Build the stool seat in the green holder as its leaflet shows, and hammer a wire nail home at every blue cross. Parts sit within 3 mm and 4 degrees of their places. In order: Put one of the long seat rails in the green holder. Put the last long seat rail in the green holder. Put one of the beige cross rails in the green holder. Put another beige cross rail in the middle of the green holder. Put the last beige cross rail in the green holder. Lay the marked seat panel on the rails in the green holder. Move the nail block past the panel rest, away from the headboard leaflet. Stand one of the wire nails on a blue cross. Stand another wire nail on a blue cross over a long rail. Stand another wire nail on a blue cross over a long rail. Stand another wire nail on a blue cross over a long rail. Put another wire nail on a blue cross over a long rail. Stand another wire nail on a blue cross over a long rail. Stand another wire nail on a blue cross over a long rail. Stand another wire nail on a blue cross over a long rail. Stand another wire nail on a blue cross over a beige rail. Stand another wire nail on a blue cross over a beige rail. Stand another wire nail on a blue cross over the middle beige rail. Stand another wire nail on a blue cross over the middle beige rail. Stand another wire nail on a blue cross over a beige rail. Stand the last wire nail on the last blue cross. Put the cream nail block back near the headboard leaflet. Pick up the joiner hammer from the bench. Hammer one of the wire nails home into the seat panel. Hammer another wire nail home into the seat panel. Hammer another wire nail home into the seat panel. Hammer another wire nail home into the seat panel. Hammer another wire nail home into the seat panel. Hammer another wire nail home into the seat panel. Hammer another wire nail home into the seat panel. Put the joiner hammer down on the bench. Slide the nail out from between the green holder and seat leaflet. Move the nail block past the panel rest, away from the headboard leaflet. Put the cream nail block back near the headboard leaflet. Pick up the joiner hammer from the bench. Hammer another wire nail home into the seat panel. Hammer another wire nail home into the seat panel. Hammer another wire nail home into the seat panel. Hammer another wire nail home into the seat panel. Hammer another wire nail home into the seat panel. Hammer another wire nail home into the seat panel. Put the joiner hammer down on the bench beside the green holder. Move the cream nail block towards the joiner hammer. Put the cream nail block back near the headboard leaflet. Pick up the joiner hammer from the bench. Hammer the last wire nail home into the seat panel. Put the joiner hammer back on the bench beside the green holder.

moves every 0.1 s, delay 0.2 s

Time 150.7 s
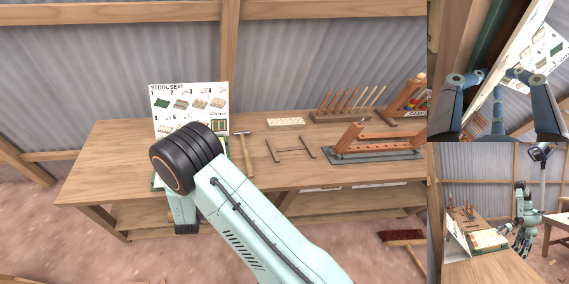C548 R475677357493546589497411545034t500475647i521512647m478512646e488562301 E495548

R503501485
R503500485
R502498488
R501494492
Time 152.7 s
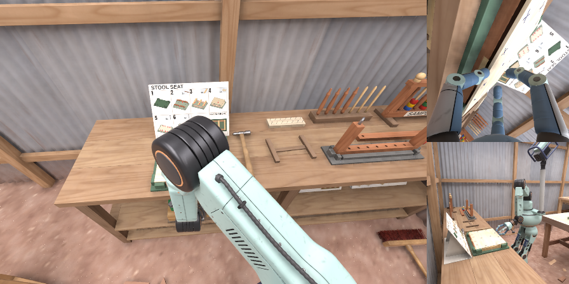C548 R475674359492546589496411545035t500475647i521512647m478512646e490559301 E495548

hold
hold
hold
R500490494
R501479488
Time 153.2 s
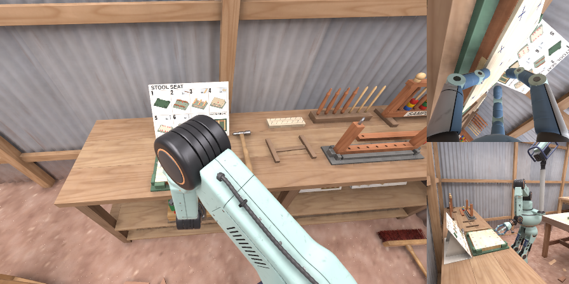C548 R475674360492546589496411545034t500475647i521512647m478512646e491559302 E495548

R501464488
R499457493499500502500t500494500i505503500m496503500
R494467507496503511500t500482500i515509500m485509500
R488485521492505521500t500471500i525514500m476514500
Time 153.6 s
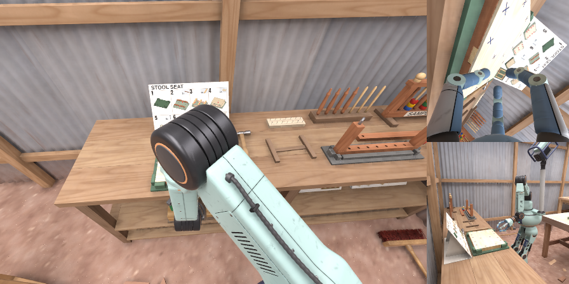C548 R476665357492546589496411546034t500475647i521512647m478512646e493550298 E495548

R486501530488507527500t500471500i526515500m474515500
R487510534486508529500
R491513536485509529500i510506499
R497514537484511528500
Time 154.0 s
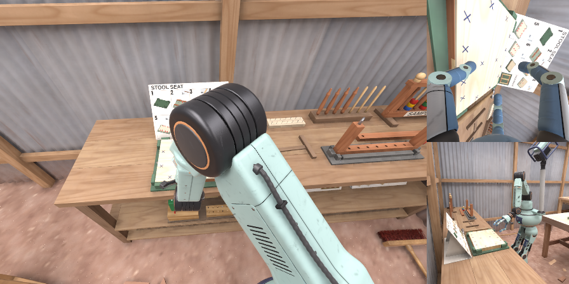C548 R470658365483554583528422556092t500445647i546527648m454527647e501541297 E495548

R504513538483513526500
R511512539482514525500
R522511541481516523500
R532511542481519520500
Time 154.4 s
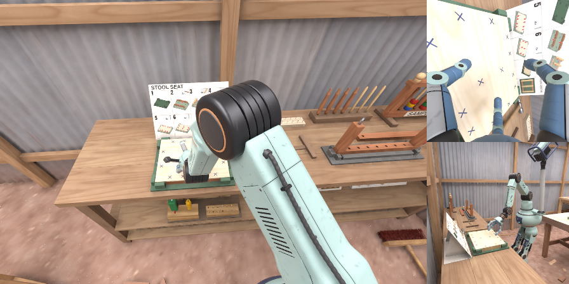C548 R469664381473564572565456563104t500440647i552530647m448530647e509544306 E495548

R542509540482521515500
R550508537483523512500
R555505533485524509500
R557504529487524507500
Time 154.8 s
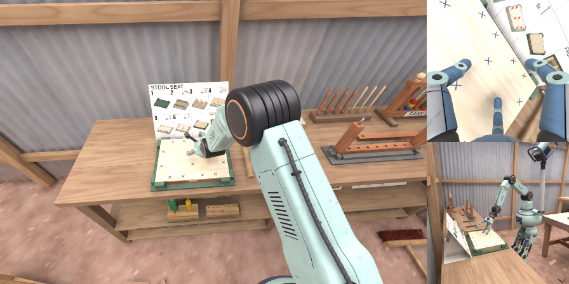C548 R484668399474575561588493546104t500440647i552530647m448530647e520549316 E495548

R558502526488524506500
R560501523489523505500
R564499519490524505500
R564498516490525505500
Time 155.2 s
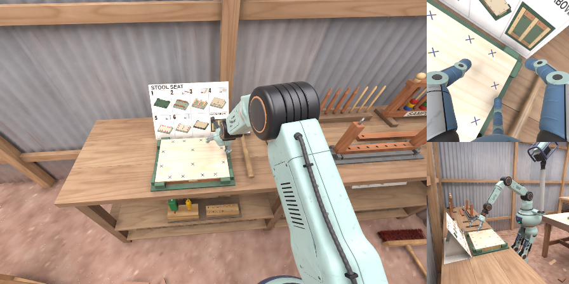C548 R509670411486584552599510512104t500440647i552530647m448530647e532552322 E495548

R563496512490525505500
R563495509490524505500
R564494505490525505500
R564493502490526505500
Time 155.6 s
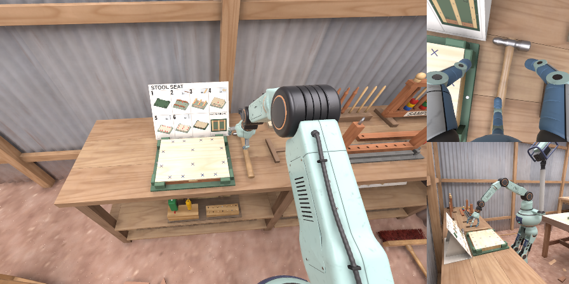C548 R538669418496591541595516473104t500440647i552530647m448530647e544556325 E495548

R563491498491525504500
R563490495491525504500
R563488491491526504500
R561486488491526504500
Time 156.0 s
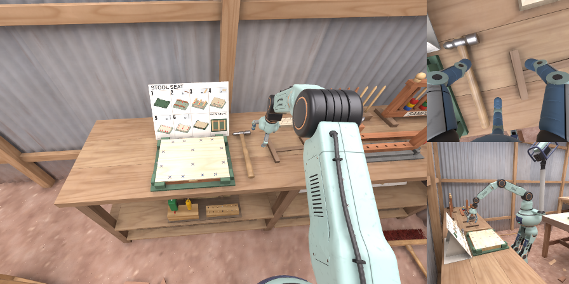C548 R566666418502596527576516437104t500440647i552530647m448530647e557559327 E495548

R561485484491526504500
R559485481492526504500
R558483478492526504500
R554485477492524504500
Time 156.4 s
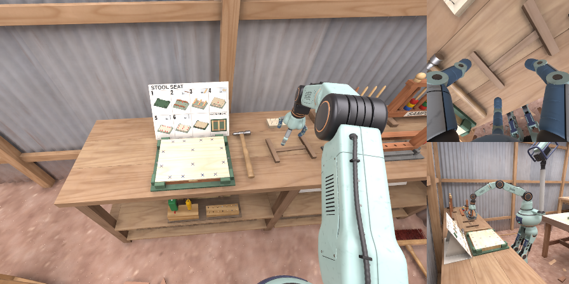C548 R590661413503599515549511413104t500440647i552530647m448530647e570562327 E495548

R542501480493519503500
R529517485495514501500
R515524492497507500500
R504521498499502500500
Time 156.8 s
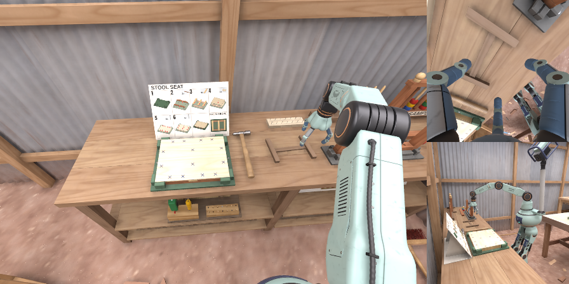C548 R614658403500600502512502401104t500440647i552530647m448530647e583566325 E495548

R500513500
hold
hold
hold
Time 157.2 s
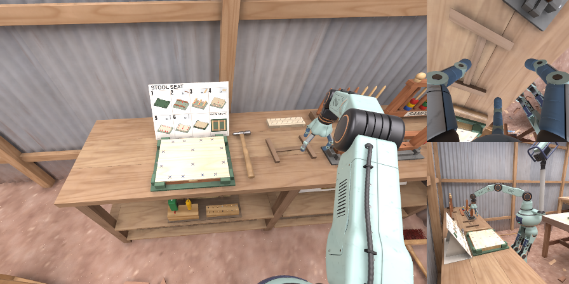C548 R616665401500600500508500400104t500440647i552530647m448530647e586572326 E495548

B503500500
B513500500
B525500500
B538501500
B549501500
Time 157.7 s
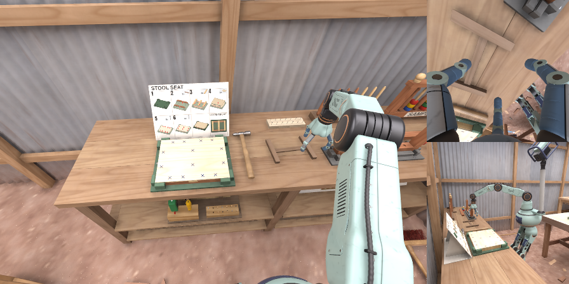C547 R616664402500600501508501400104t500440647i552530647m448530647e585572327 E495548

B556501501
B561501501
B562500500
B561500500
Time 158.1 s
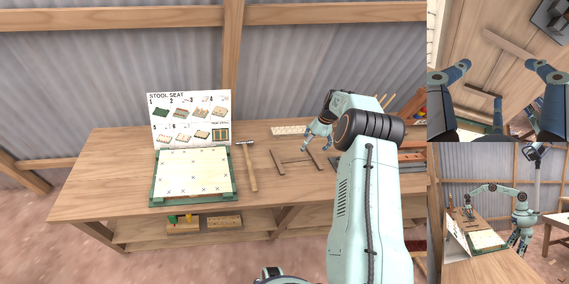C548 R616665402500600501508501400104t500440647i552530647m448530647e586571326 E495548

B556501500
B550501500
B540501500
B528500501
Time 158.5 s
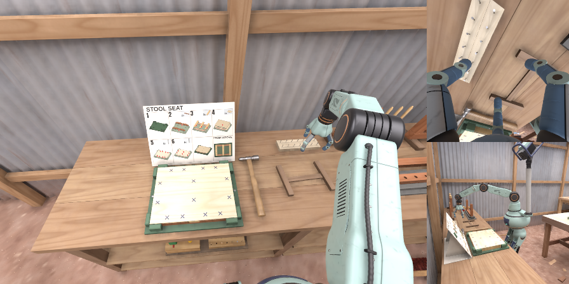C548 R616665401500600500508500400104t500440647i552530647m448530647e585572325 E495548

B516500501
hold
hold
hold
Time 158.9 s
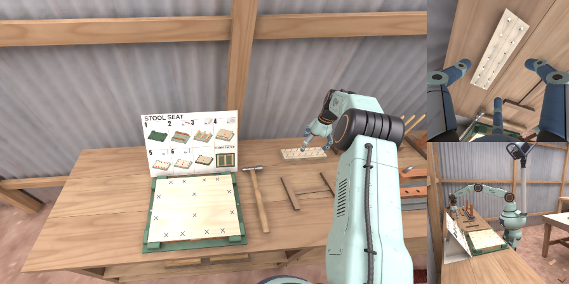C548 R616665401500600500508500400104t500440647i552530647m448530647e586572325 E495548

hold
hold
hold
hold
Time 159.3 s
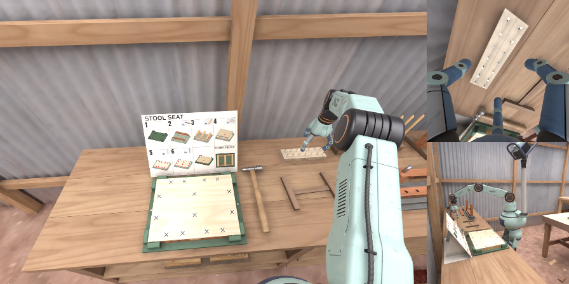C548 R616665401500600501508501400104t500440647i552530647m448530647e586572326 E495548

R502504497
R504509495
R503516496
R501520498
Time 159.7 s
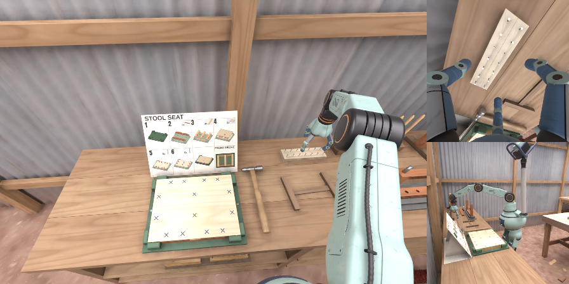C548 R617665401500600500508500400104t500440647i552530647m448530647e586572326 E495548

R500518500
R500513500
R500507500
hold
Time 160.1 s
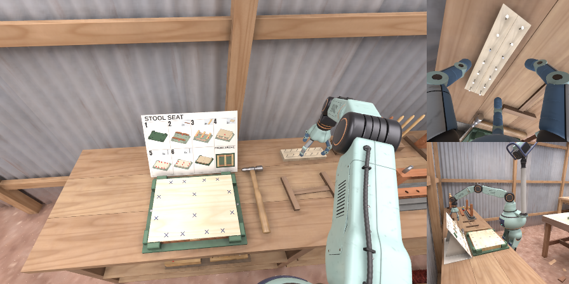C548 R617673400500600500508500400104t500440647i552530647m448530647e587575326 E495548

hold
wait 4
R501501499
hold
R500500500
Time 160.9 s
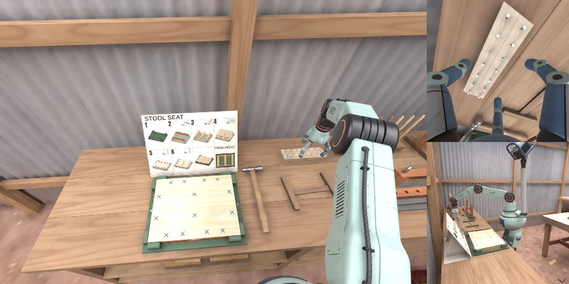C548 R618675400500600500508500400104t500440647i552530647m448530647e587576326 E495548

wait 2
R499507500
R498515500
R498518500
R499516500
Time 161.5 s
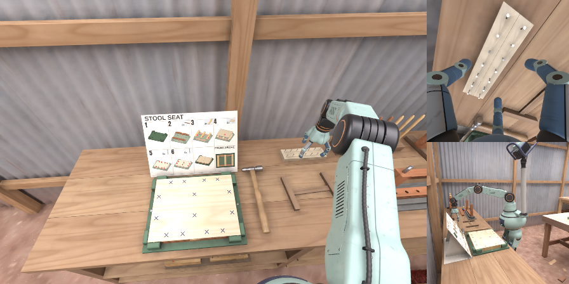C548 R618676400500600500508500400104t500440647i552530647m448530647e587577327 E495548

R499515500
R499515500
R500514500
R500513500
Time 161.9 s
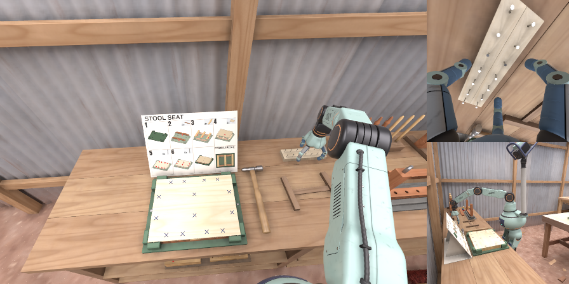C548 R617683400500600500508500400104t500440647i552530647m448530647e587582328 E495548

R500508500
hold
hold
hold
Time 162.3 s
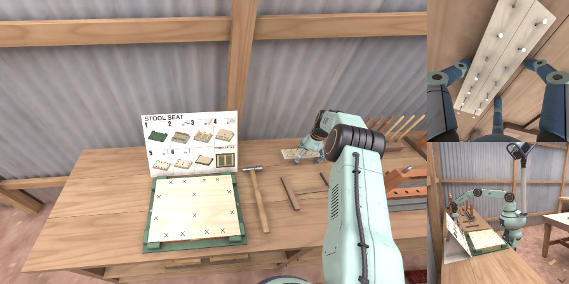C548 R617688400500600500508500400105t500440647i552530647m448530647e587586328 E495548

hold
Rt500507500i496497500m504498500
hold
Rt500501500i496497500m504497500
Ri495498500m504497500
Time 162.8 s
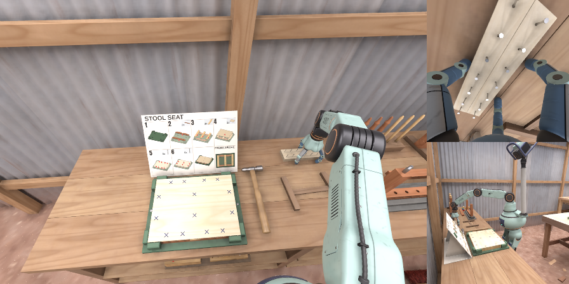C548 R617688400500600500508500400103t500441647i552530647m449530647e587586328 E495548

Rt500497500i495498500m504497500
Rt500501500i497499500m503499500
Rt500510499i489494499m511494499
Rt500506499i499499500m501499500
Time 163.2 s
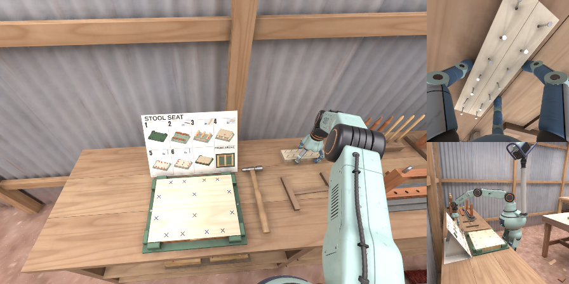C548 R617688400500600500508500400095t500442647i547527647m453527647e587586328 E495548

Rt500500499i499499500m501499500
Rt500503500i504501500m497502500
Rt500504500i494496500m506496500
Rt500512500i485491498m515491498
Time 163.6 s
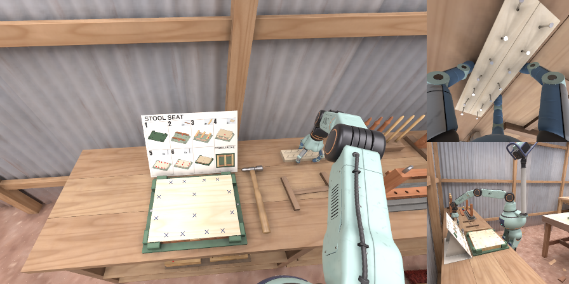C548 R617688400500600500508500400085t500446646i542525646m458525646e587586328 E495548

Rt500519498i476486495m524486495
Rt500519498i481487495m519487495
Ri489488497m511488497
Rt500514499i501490500m498490500
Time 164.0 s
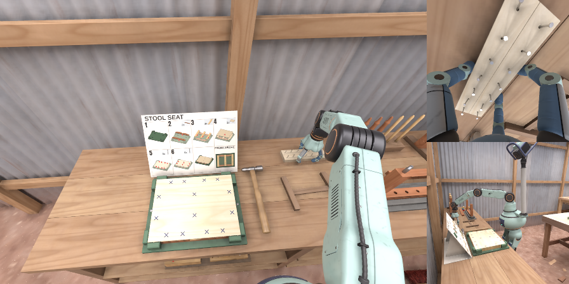C548 R617688400500600500508500400073t500448647i533523646m467523646e587585328 E495548

Rt500507499i501497500m499497500
Rt500501500i501500500m499500500
Rt500501500i504497501m500494501
Rt500501500
Rt500501500i504496501
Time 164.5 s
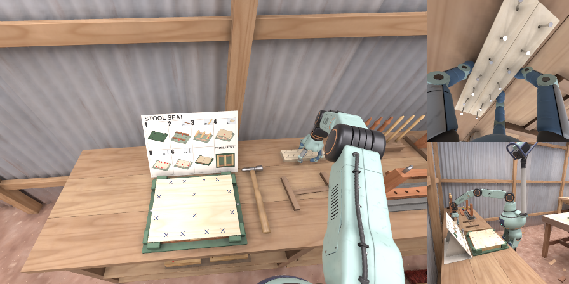C548 R617688400500600500508500400068t500447646i528523645m472523645e587586328 E495548

Ri501496500m498496500
Rt500511500i491492498m507492498
Rt500520498i481487493m516487493
Rt500526497i476485490m522484490
